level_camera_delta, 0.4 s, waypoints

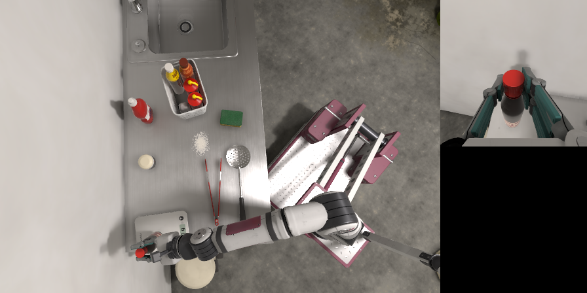R -259 866 -228, -87 46 -20, -23 0 97, 27. Camera 1128, -1 99 13, 100 1 0

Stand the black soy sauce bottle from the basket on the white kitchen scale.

R500499502500500500473
